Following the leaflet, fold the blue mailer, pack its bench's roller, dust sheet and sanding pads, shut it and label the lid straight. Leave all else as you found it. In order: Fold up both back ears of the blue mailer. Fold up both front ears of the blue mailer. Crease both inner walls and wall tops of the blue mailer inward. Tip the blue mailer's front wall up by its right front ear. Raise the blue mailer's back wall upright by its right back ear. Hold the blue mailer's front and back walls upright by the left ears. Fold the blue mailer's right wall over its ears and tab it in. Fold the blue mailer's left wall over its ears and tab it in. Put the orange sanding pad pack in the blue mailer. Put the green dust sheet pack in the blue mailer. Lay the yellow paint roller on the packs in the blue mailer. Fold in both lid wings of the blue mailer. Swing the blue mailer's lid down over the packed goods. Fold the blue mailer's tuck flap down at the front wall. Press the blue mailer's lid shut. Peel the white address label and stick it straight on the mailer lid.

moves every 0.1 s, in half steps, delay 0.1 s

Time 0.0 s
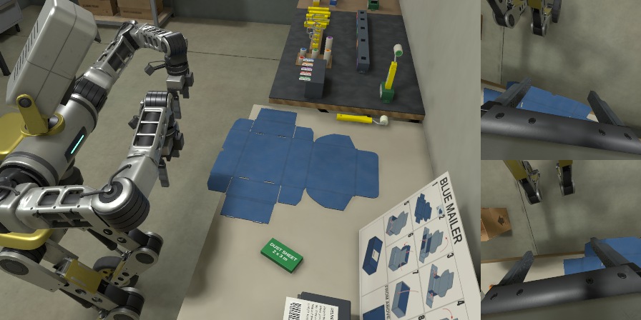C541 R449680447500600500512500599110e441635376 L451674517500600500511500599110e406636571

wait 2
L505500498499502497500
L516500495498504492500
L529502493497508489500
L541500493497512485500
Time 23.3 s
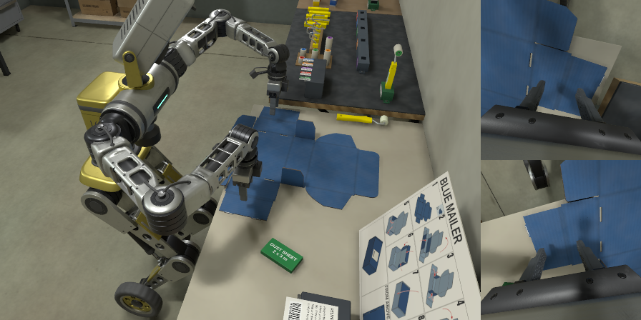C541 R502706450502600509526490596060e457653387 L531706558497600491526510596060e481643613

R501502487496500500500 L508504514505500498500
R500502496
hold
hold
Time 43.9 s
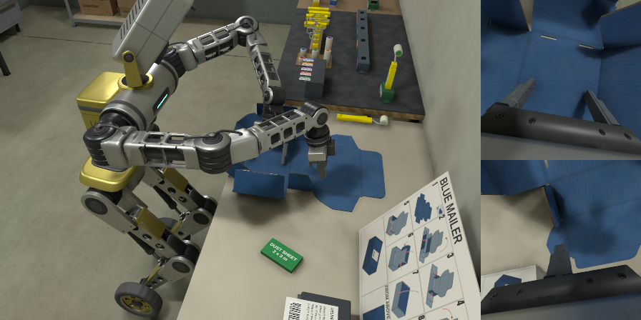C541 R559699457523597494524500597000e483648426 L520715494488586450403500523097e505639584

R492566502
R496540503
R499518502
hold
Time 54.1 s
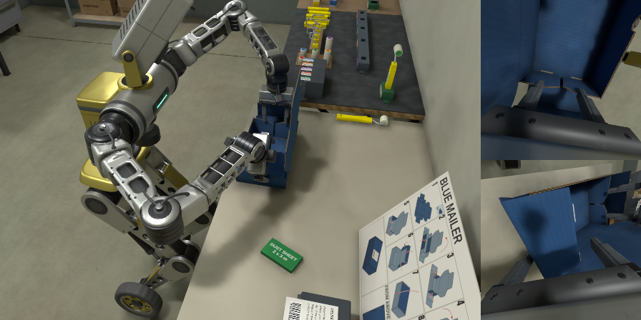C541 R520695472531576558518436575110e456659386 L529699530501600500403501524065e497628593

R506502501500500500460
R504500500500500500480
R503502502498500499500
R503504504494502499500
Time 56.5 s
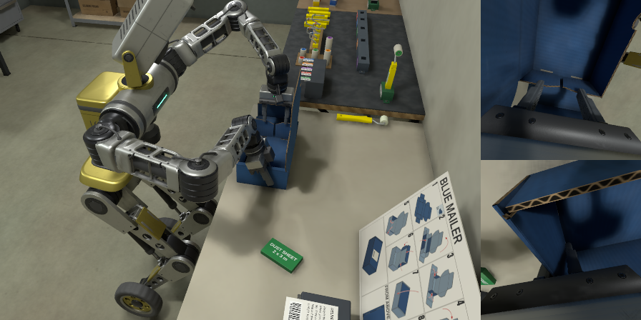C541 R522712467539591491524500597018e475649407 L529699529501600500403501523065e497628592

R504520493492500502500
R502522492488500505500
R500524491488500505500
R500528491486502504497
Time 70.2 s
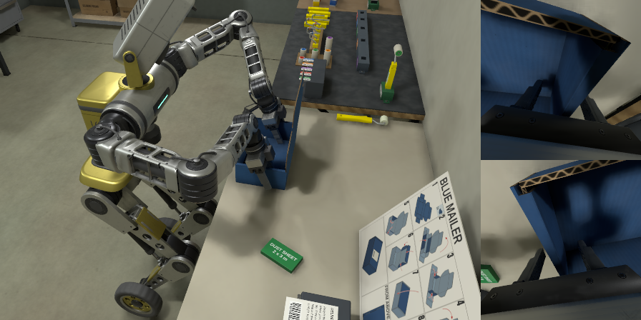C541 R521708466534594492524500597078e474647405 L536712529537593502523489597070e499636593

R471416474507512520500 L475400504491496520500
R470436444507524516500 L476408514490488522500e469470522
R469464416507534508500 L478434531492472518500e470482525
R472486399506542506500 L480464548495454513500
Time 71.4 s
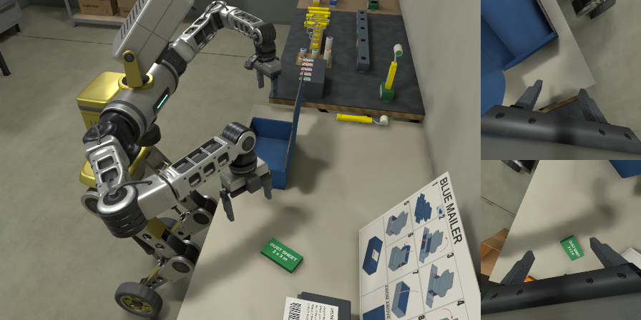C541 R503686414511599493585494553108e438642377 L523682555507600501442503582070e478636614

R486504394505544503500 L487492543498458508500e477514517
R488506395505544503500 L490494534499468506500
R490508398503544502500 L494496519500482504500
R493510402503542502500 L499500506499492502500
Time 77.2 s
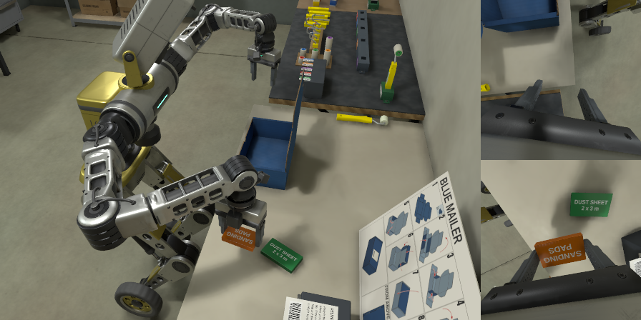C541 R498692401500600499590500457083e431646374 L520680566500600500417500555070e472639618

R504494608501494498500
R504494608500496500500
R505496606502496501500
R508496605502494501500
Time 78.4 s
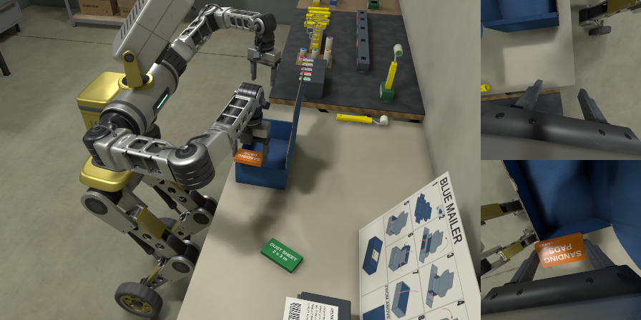C541 R506689471500600499595500468083e473637408 L520680566500600500417500555070e472640618

R541496599501494498500
R545496596501494498500
R547496595503494499500
R547500593
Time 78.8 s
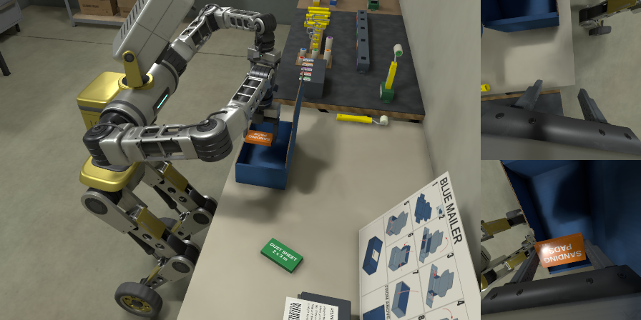C541 R515688494500600499596500472083e482637430 L520680566500600500417500555070e472640618

R540520580501496498500
R532544562
R520566534
R509582512500498500500
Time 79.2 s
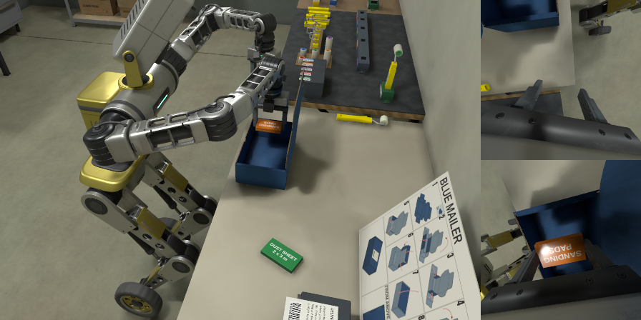C541 R523692512500600500597500475083e484640451 L520680566500600500417500555070e472640618

R503586502
R500582500
R500562500
R500540500
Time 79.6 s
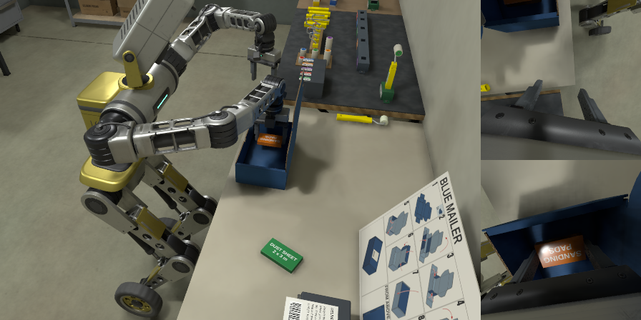C541 R524710513500600500597500476083e485650453 L520680566500600500417500555070e472640618

R500520500
hold
hold
hold
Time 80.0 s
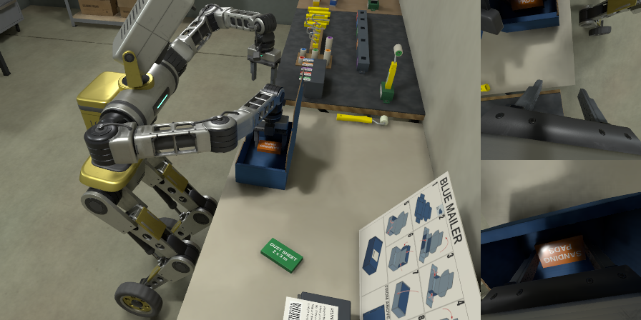C541 R524716513500600500597500476083e485653453 L520680566500600500417500555070e472640618

R501500498500500500518
hold
hold
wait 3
R500468500500500500479
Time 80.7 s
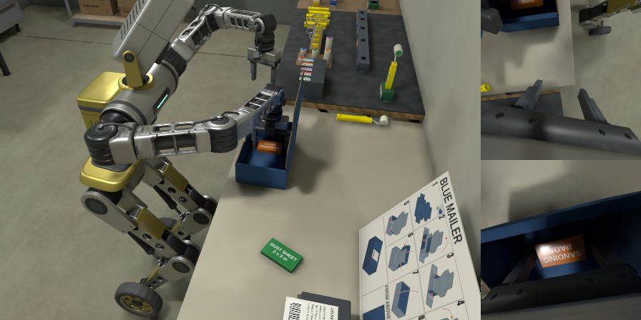C541 R524716513500600500597500476101e485653453 L520680566500600500417500555070e472640618

R500436500
R500412500
R497402496
R490402481500496500495
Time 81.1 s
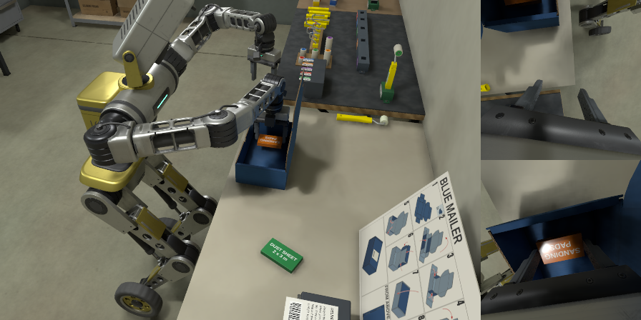C541 R524704513500600500597500476084e485647453 L520680566500600500417500555070e472640618

R479412460500492500500
R467434436500490500500 L500500500
R459456417500488500500
R454466410499486502500
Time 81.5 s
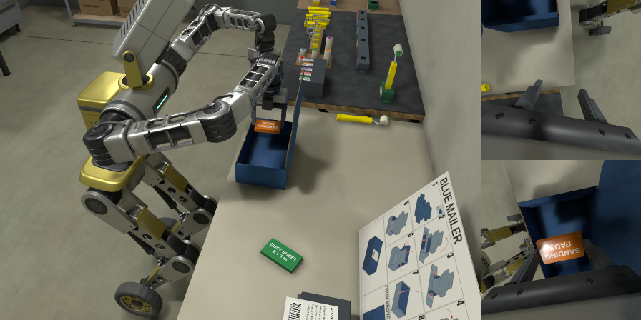C541 R520685505501600500598499481083e484636442 L520680566500600500417500555070e472640618

R454468410499484502500
R454468410499484502500e467480408
R455468408499484502500e462484412
R456468407499484502500
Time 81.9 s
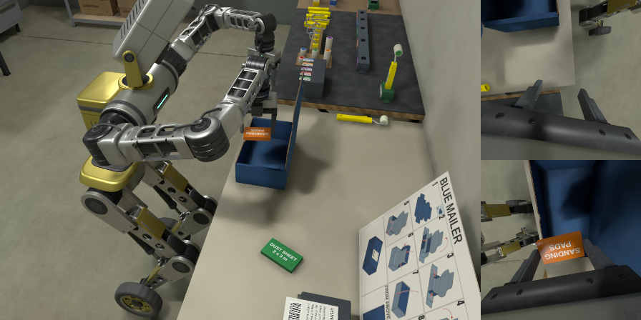C541 R510677485501600500600499492083e478632420 L520680566500600500417500555070e472640618

R462472405499482502500
R471476401499478502500
R482480398499476502500e438490426
R495488394499474502500e438492435
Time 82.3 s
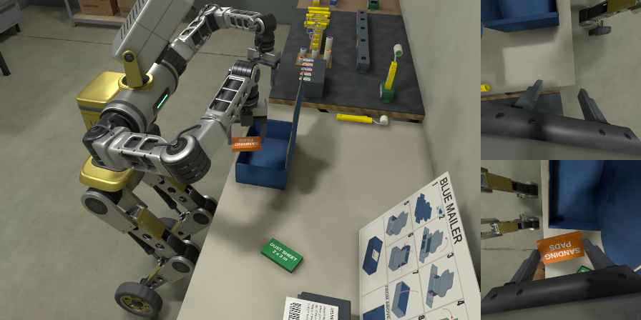C541 R501671464501600500600499506083e468632402 L520680566500600500417500555070e472640618

R506492396500470500500e446510445
R519500396500468500500e452510455
R527506398499468502500e458504465
R530514405498468499500e469512473
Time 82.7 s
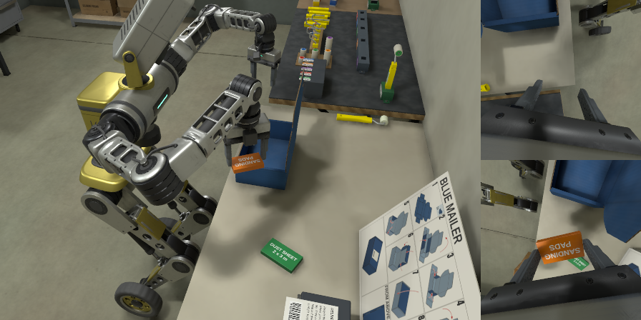C541 R503669441500600501596500528083e455632389 L520680566500600500417500555070e472640618

R535524409498468499500e479520479
R537534418500470500500
R538544428500472500500
R540552437498474499500
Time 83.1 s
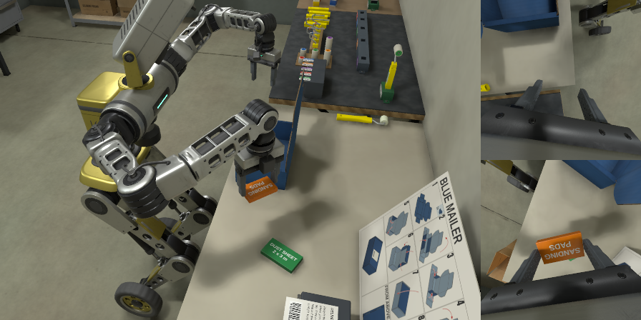C541 R510674420500600501587500550083e450636384 L520680566500600500417500555070e472640618

R540556445498474499500
R539558451498476499500
R538560453498478499500
R534552460500482500500
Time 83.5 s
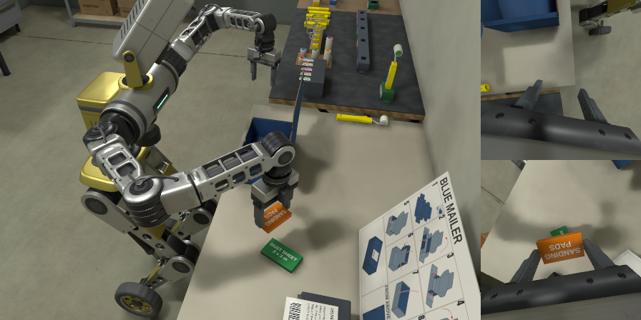C541 R519686408500600500575500566083e452642384 L520680566500600500417500555070e472640618

R527540469500486500500
R517524482499490497500
R507510492
R501502498500500500500
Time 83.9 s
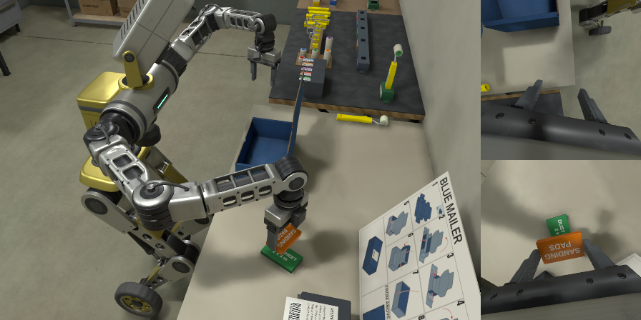C541 R525695400500600500567500574083e454646385 L520680566500600500417500555070e472640618

hold
hold
R500500504500516500500
R498502508500534500500
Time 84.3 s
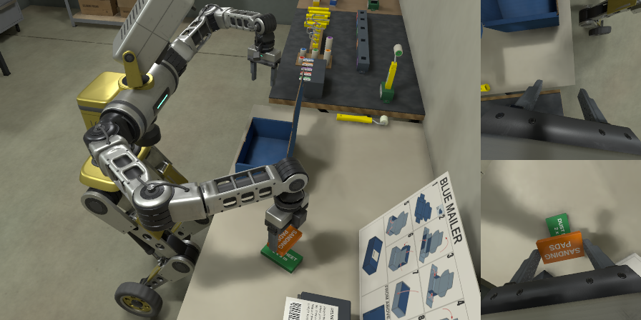C541 R525696400500600500567500574083e454646385 L520680566500600500417500555070e472640618

R497504510500548500500
R497506510500556500500
R499506511500558500500
R498506512500558500500
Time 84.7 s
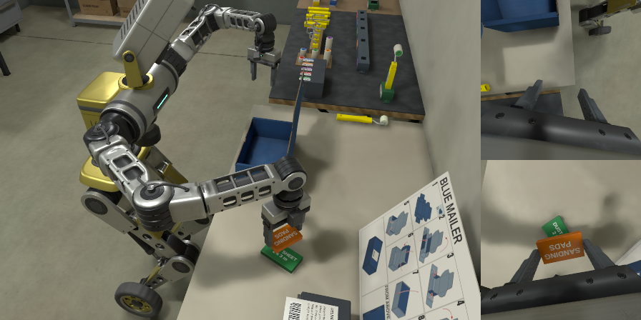C541 R524696402500600500588500547083e454647385 L520680566500600500417500555070e472640618

R496506511500560500500e500494500
R497504510500560500500
R499504511501558498500
R498506512500558500500
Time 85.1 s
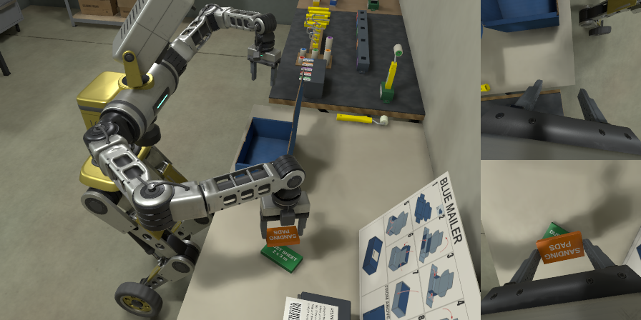C541 R524698404500600500600500504083e454646385 L520680566500600500417500555070e472640618

R497506510502560501500
R496506511500560500500
R496512511500558500500
R497524510500554500500
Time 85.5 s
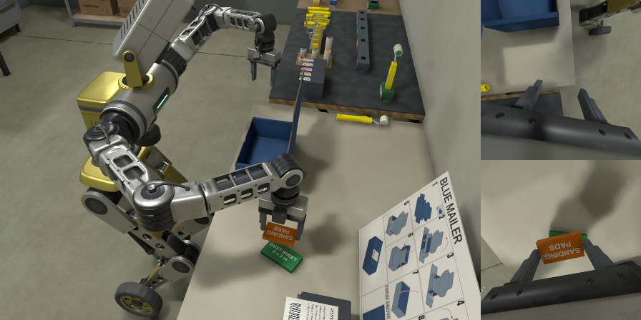C541 R523699407500600500591500459083e454647385 L520680566500600500417500555070e472640618

R499552506500536500500
R501576503500516500500
R500572500
R500550500
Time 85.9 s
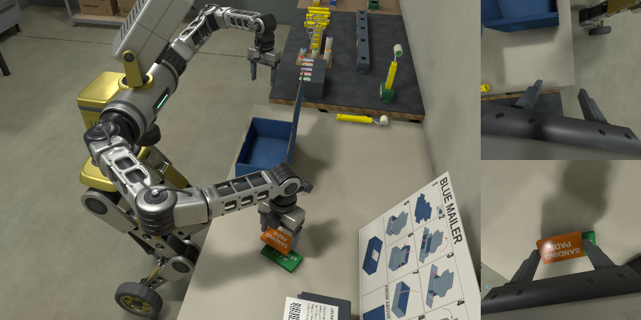C541 R523710409500600500577500436083e455651385 L520680566500600500417500555070e472640618

R498534499500500500500
R498522499500500500506
hold
hold
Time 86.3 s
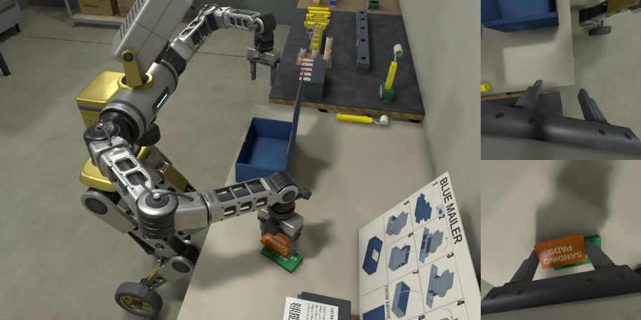C541 R523714409502600499576498435083e455653385 L520680566500600500417500555070e472640618

R498520499503500504500
hold
hold
R498520499503500504490
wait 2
R498520499
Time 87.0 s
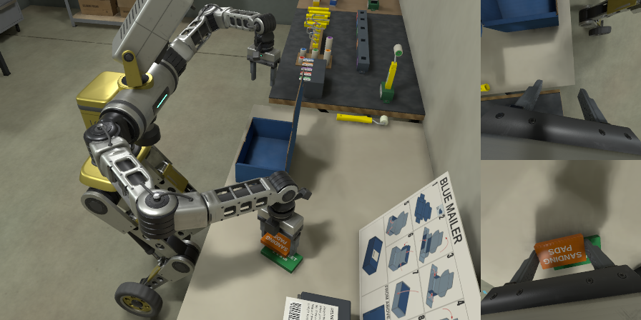C541 R523714409502600499576498435082e455653385 L520680566500600500417500555070e472640618

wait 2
R498488499503500504505
R498454499e502476501
R499414502e497458501
R491398511500498500500
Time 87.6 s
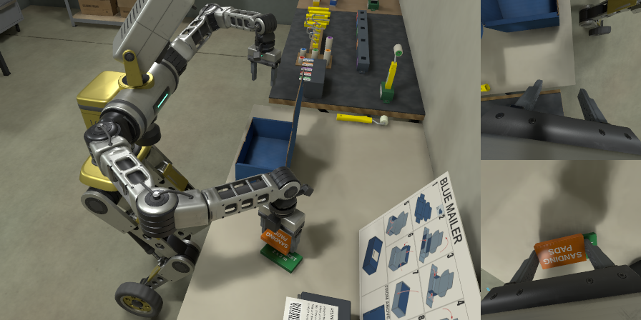C541 R523707409500600500576500435083e455651385 L520680566500600500417500555070e472639618

R476410535500494500500
R462428559500492500500
R450454577499488502500
R447472590499488502500
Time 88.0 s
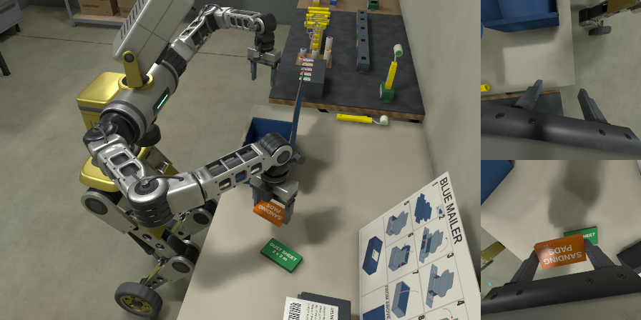C541 R516689418501600500579499439083e453643384 L520680566500600500417500555070e472640618

R452480594502488501500
R459482598502486501500
R469486604502484501500e536478534
R479492607500484500500
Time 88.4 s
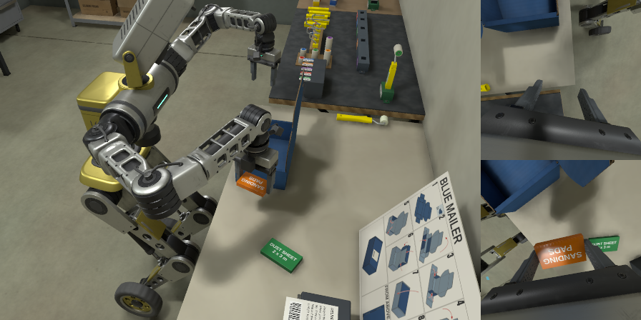C541 R506685439500600500585500447083e455639387 L520680566500600500417500555070e472640618

R489496609500486500500
R501498608502486501500
R511500607502486501500
R520502608500486500500
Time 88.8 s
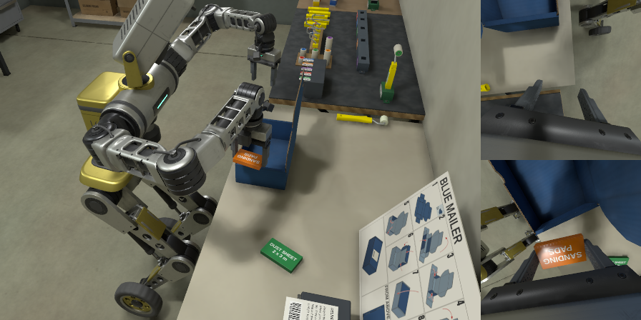C541 R505684464500600500590500457083e467635399 L520680566500600500417500555070e472640618

R528504605501488498500
R535506602501488498500
R543508600501488498500
R545510599500488500500
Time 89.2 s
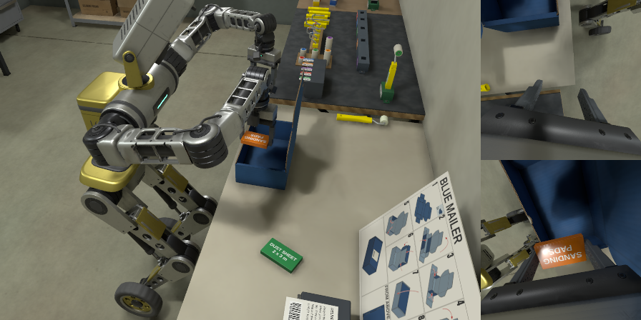C541 R511685487500600500594500466083e479635420 L520680566500600500417500555070e472640618

R548510598500490500500
R548514594501490498500
R540536573501492498500
R527560550501494498500
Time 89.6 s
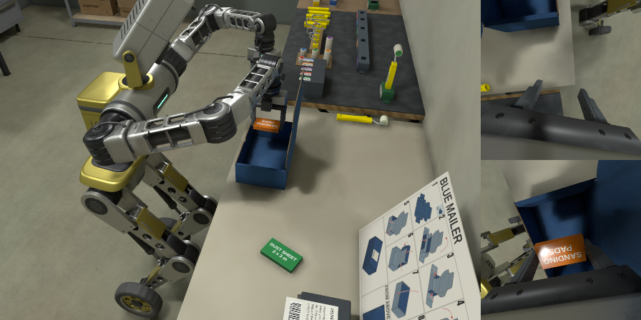C541 R521688508499600499596500474083e484637444 L520680566500600500417500555070e472640618

R516578525
R507586508
R503584502
R502576501
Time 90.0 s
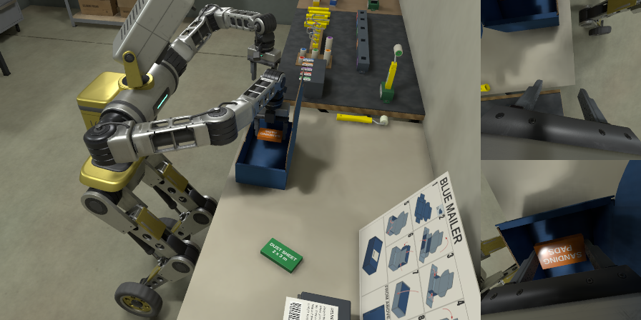C541 R524705513500600500597500475083e485646453 L520680566500600500417500555070e472640618

R500558500
R500538500
R500518500
hold
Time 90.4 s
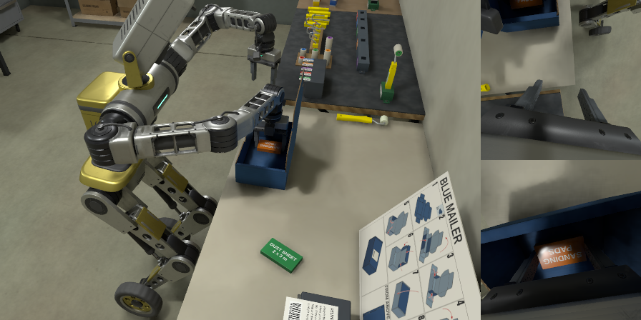C541 R524717513500600500597500476083e485653453 L520680566500600500417500555070e472640618

hold
R500500500500500500518
hold
hold
hold
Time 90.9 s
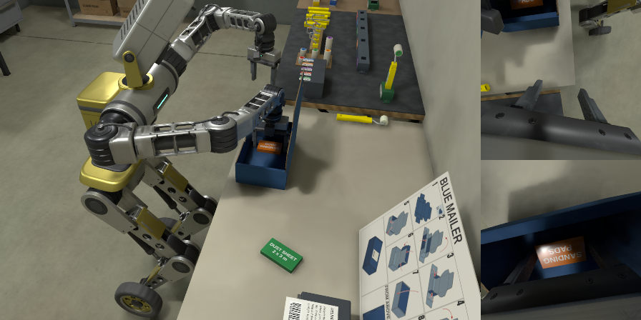C541 R524717513500600500597500476101e485653453 L520680566500600500417500555070e472640618

hold
hold
R500470500
R500436500
R501410498
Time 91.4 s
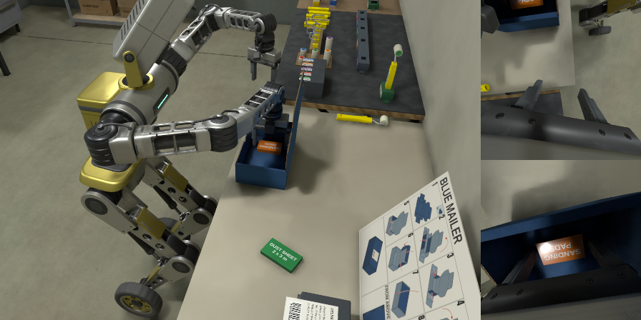C541 R524712513500600500597500476101e485652453 L520680566500600500417500555070e472640618

R497400496
R487402479500494500500
R476416457500488500500
R463442431500482500500
